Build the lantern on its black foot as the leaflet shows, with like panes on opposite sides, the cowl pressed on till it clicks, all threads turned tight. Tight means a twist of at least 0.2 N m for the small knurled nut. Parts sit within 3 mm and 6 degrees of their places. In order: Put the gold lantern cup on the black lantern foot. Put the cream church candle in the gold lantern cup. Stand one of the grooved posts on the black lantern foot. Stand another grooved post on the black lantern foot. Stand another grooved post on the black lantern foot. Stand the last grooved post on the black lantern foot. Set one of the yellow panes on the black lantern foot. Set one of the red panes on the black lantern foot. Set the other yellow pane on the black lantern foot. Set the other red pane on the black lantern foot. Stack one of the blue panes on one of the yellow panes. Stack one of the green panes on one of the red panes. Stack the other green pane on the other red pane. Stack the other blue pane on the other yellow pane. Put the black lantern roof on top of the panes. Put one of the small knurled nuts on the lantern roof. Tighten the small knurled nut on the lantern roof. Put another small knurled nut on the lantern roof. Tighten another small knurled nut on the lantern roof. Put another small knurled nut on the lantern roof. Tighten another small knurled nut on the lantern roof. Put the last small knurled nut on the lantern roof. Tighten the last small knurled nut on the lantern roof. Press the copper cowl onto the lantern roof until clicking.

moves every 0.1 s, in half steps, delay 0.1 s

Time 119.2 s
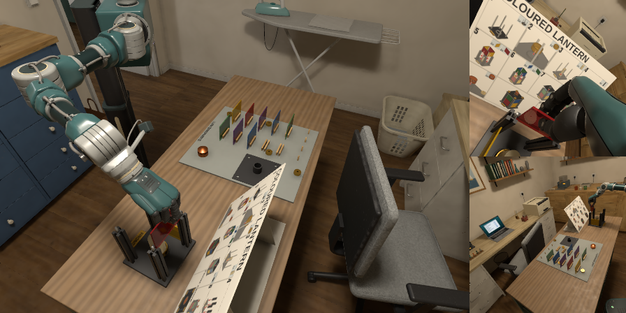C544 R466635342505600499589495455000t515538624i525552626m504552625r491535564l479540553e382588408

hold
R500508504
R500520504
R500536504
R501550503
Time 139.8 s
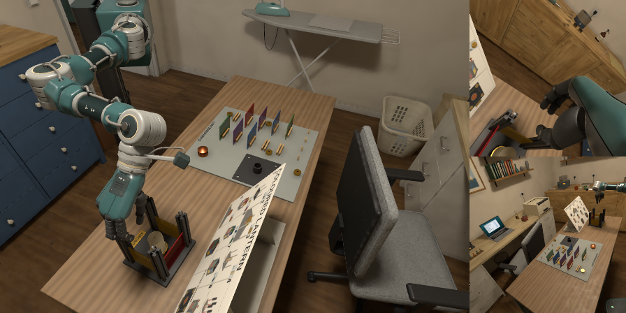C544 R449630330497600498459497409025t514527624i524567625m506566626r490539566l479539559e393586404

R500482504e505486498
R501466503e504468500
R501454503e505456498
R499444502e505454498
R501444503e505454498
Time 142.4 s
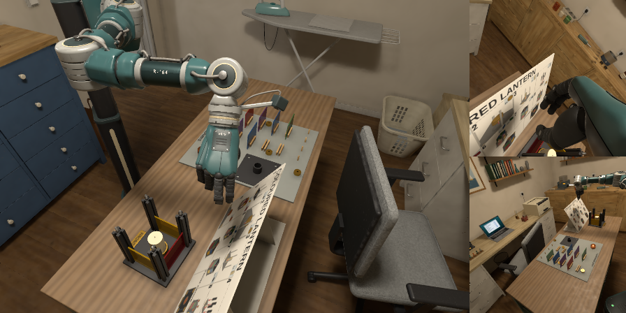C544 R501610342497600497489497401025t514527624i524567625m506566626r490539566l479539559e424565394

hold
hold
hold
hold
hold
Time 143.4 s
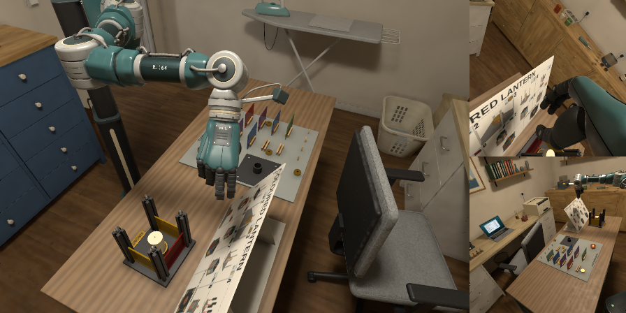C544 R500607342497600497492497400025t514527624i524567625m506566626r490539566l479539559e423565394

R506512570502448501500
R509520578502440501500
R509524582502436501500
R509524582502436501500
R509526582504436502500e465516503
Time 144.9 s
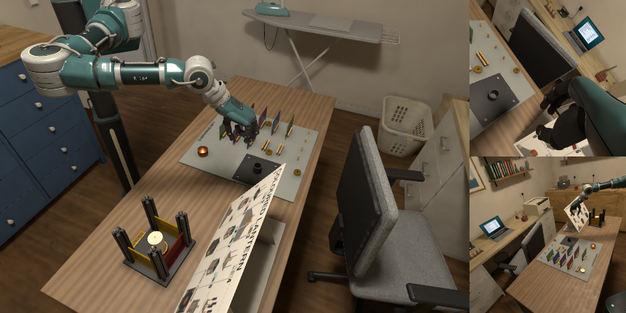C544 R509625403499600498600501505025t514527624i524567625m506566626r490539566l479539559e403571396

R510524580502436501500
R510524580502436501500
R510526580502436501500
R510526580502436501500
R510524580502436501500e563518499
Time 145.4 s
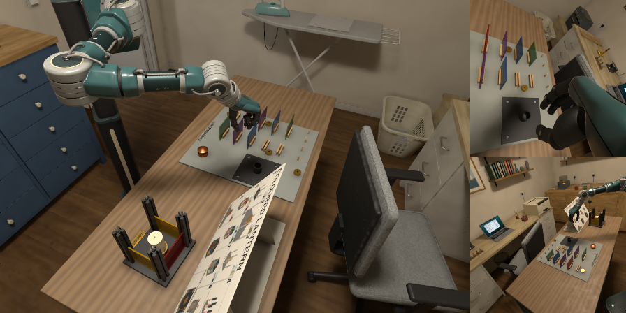C544 R512632424499600499580501560025t514527624i524567625m506566626r490539566l479539559e413575394

R508524579500436500500
R508524579501436498500
R508524579502436501500
R508524579502438501500
R510524580500438500500
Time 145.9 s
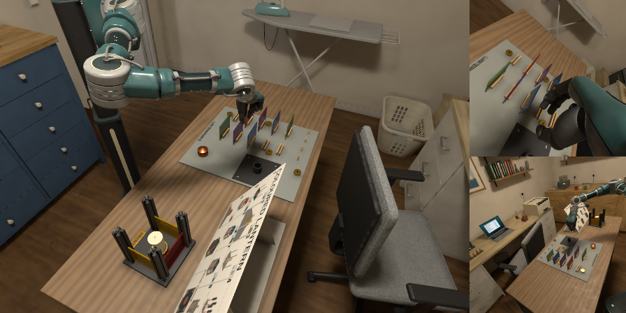C544 R515639447500600499527501596025t514527624i524567625m506566626r490539566l479539559e437576396

R508526579501436498500
R508526581503436499500
R506524580502436501500
R507524579500436500500
R507524579501438498500
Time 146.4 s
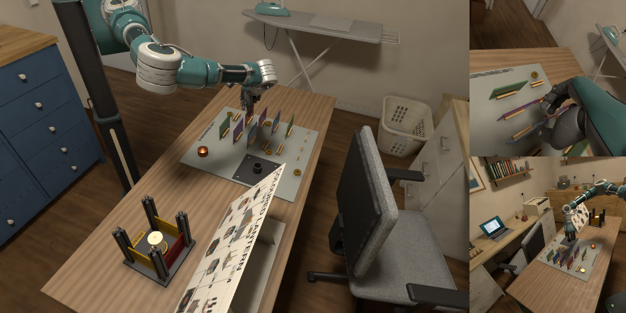C544 R518646467500600500474500597025t514527624i524567625m506566626r490539566l479539559e458573404

R507524579501438498500
R507524579501436498500
R507524579500436500500
R508526577500438500500e582496597
R506528570501444498500e568498595
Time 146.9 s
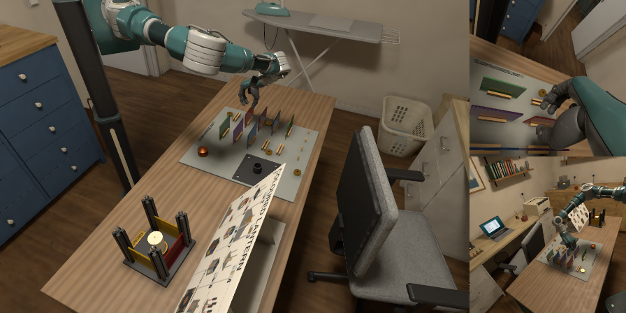C544 R521653488501600500425500566025t514527624i524567625m506566626r490539566l479539559e483572424

R504530557501454498500e551508582
R500532533500472500500
R498528513
R497516501
hold
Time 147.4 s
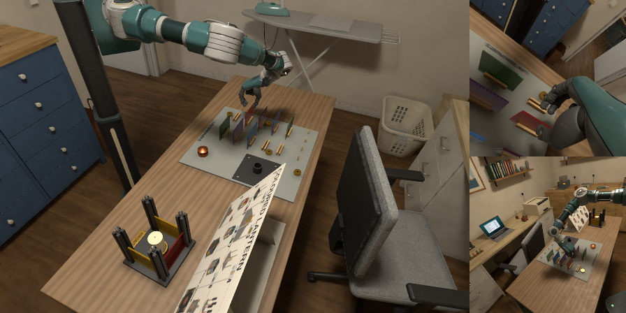C544 R522661498501600501409500542025t514527624i524567625m506566626r490539566l479539559e495573442

hold
hold
hold
R497500501
R496504500t501504500i500495500m501494499
R494514499499498497500
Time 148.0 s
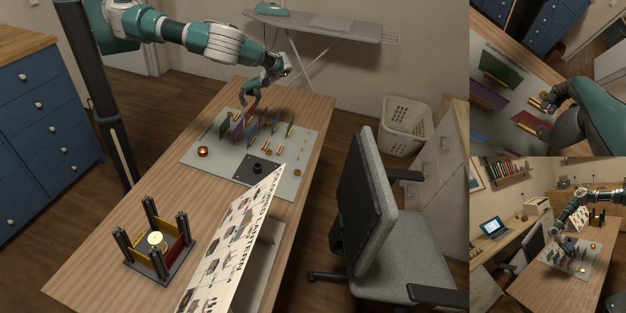C544 R522661498501600501409501542024t515527624i524567625m506566626r490539566l479539559e495574442

R493524501i500495500m500495500
R495534502t500503500i500495500m500496500
R497534501t500503500i500495500m500496500
R497530501i500495500m500495500
R495520502t500503500i500494500m500495500
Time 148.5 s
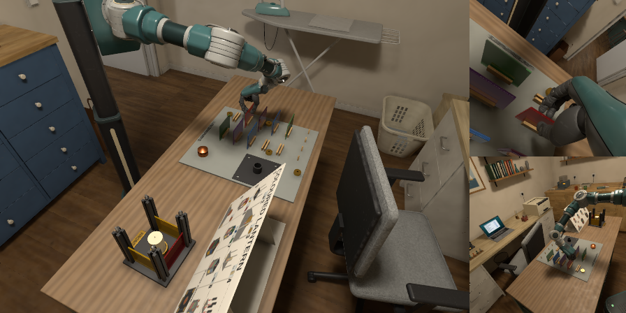C544 R522669497502600500409502541011t515533624i524558626m506558625r490539566l479539559e495577443

Rt500503500i500494500m500495500
Rt500504500i500494500m500495500
Rt500504500m500496500
Rt499500500i499498499m500499500
Rt500508498i498495498m499497498r500501499l500500499
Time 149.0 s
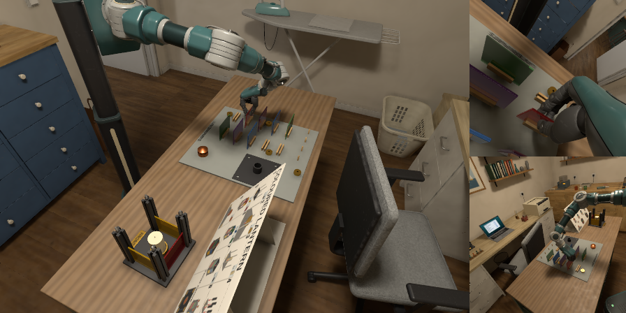C544 R521671498502600500409502541002t515535625i525552626m507552626r490539566l479539559e496579444

Rt501516494i497492497m499493496r500500497l500500497
Rt503521492i497490496m499491495
Rr500500497l501500497
Rt503520492i497488495m499490495r500500497l501501498
Rl501501498
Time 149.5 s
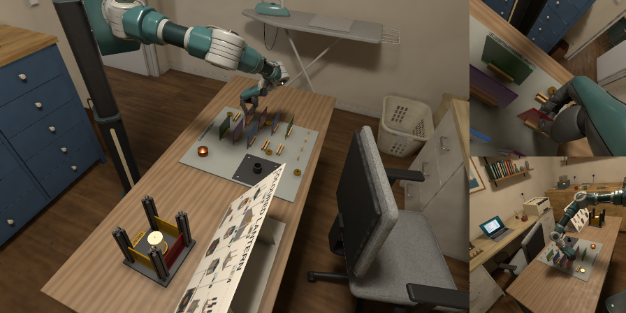C544 R521671498502600500409502541000t515537624i523551626m506551625r491540562l479540556e496579444

Rr500500497l500500498
Rl500500498
R498498499r500501497l500500498
hold
Rt502520492r499501498l500501498
hold
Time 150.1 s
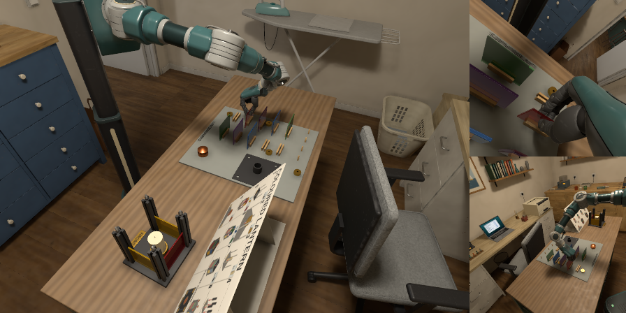C544 R522671497502600500409502541000t515537624i523551626m505551625r490541557l479541552e496579444

hold
Rr500499503
hold
Rr500499503
Rr500499502
Rr500498502
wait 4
R497486501e500488500
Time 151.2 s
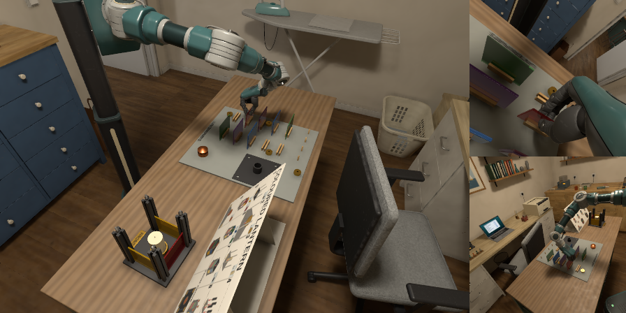C544 R522671497502600500409502541000t515537624i523551626m505551625r490538561l478541551e495579444

R497468501
R497440501
R496418498
R496398498
R496388500e488454479
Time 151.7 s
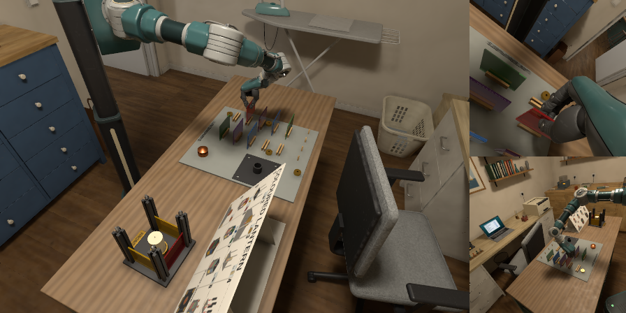C544 R522659497502600501409502541000t514537624i523551626m505551625r490538561l478541551e494573440

R497384501e490454484
R497384501e489458486
R497384501497498501500e488466488
R498382499e490462493
R498384499e491464496
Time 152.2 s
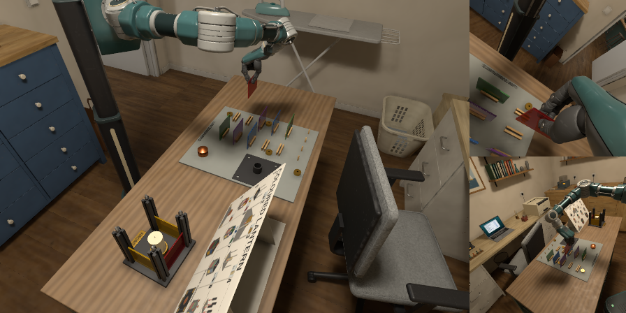C544 R521629497502600500409502541000t514537624i523551626m505551625r490538561l478541551e490562434

R496386500e492464498
R497392501
R497404501498500499500
R497432501
R496456503
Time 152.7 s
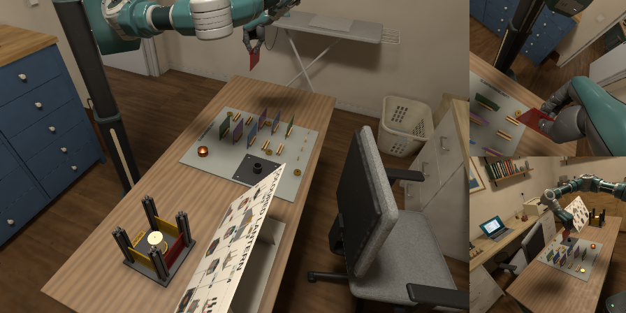C544 R521598497502600500409502541000t514537624i523551626m505551625r490538561l478541551e488552434

R496480503
hold
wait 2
R496498500
B500500495
B500500483
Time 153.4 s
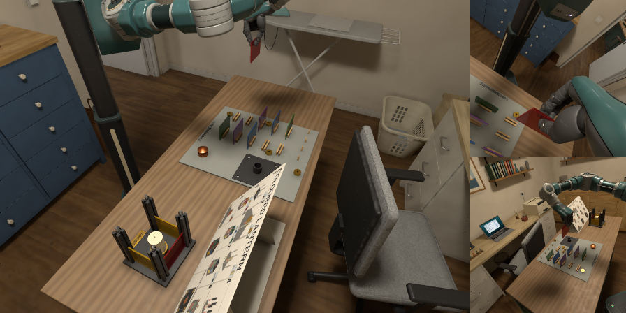C544 R521594497502600500409502541000t514537624i523551626m505551625r490538561l478541551e488551434

B500500465
B499499449
B499499438
B499499434
B499499436
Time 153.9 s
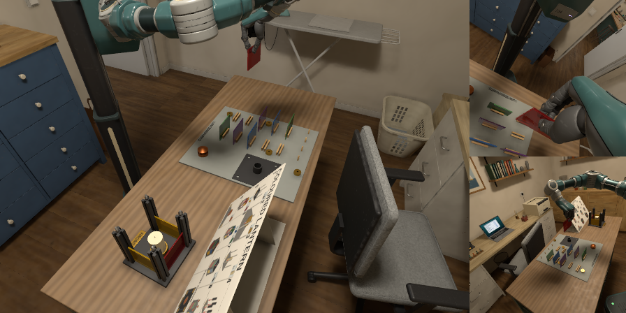C544 R517594474502600500417502555000t514537624i523551626m505551625r490538561l478541551e472551416

B499499445
B499499459
B499500477
hold
hold
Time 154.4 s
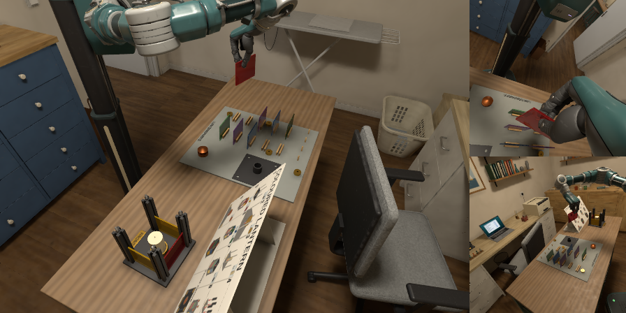C544 R510594454502600499426502567000t514537624i523551626m505551625r490538561l478541551e459551406

hold
hold
hold
hold
hold
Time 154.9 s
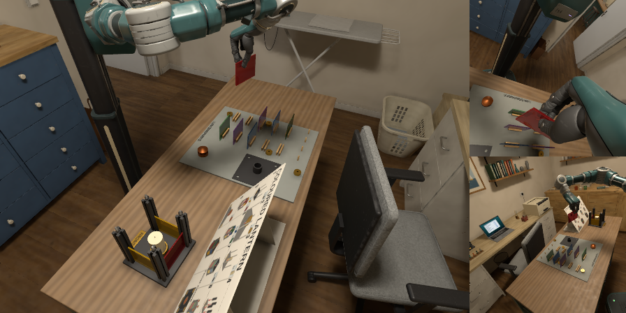C544 R510594455502600499426502567000t514537624i523551626m505551625r490538561l478541551e459551406

hold
R494496499500506500500
R490496493500516500500
R484498483500530500500
R479502474501542498500
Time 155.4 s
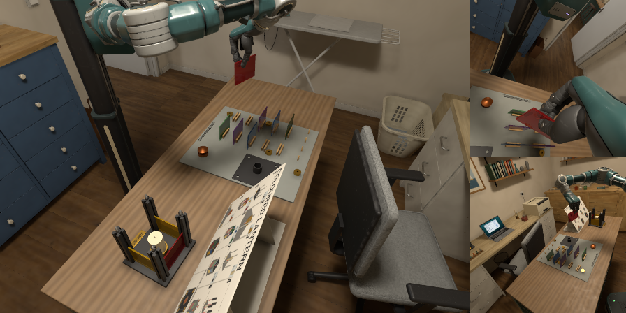C544 R509594454501600499430502571000t514537624i523551626m505551625r490538561l478541551e457552404

R474504467501552498500
R473506465501560498500
R471506464500564500500
R471506464500564500500
R473506465501564498500
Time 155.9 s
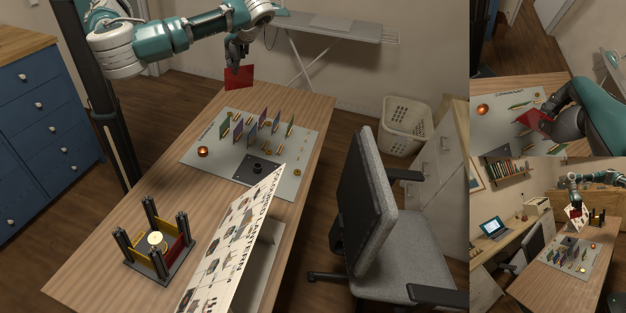C544 R503595445501600499472501596000t514537624i523551626m505551625r490538561l478541551e440559393

R473506465501564498500
R472506462503564499500
R472506462500562500500
R472506462500562500500e424556492
R471504464500564500500e428558497
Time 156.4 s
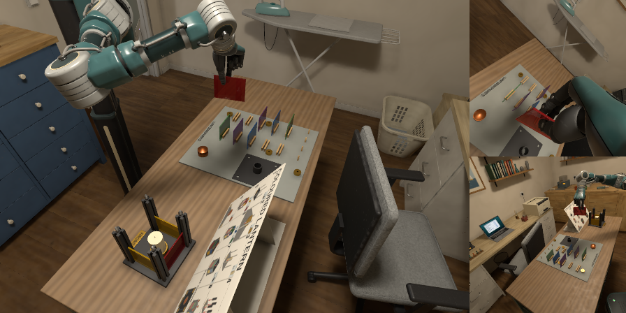C544 R496597434501600500530500596000t514537624i523551626m505551625r490538561l478541551e419572386

R471506464500564500500e435554502
R472508462500564500500e433548506
R473506463500564500500e438544508
R473506465500564500500e444538511
R473506465498564499500e446536512
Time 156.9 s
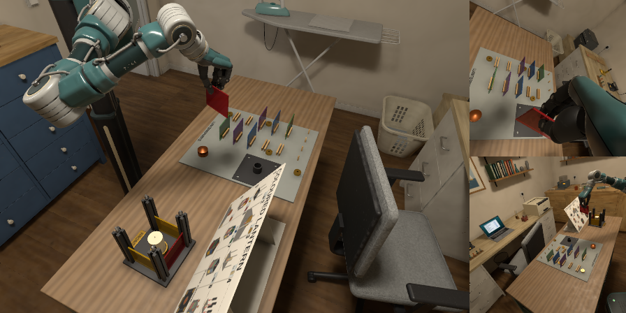C544 R489599423500600500581499558000t514537624i523551626m505551625r490538561l478541551e398587387

R473506463498564499500e452528512
R473506463500562500500e456522512
R472506462500562500500e463516513
R473506463500564500500e464512511
R473506463500564500500e471508510
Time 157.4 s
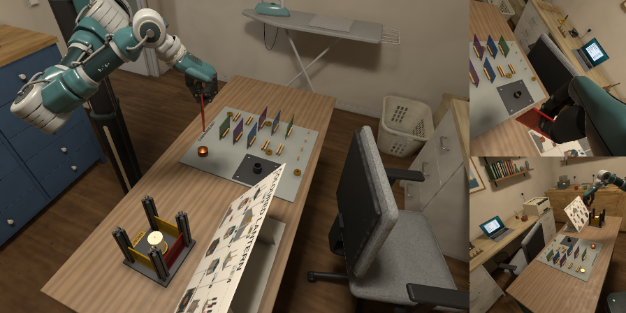C544 R482601413501600500600499509000t514537624i523551626m505551625r490538561l478541551e389592390

R473506463500564500500e474506508
R473506463500564500500e484502506
R475506464499562502500e490498502
R475506464499562502500e496494500
R475508464500564500500e498492499
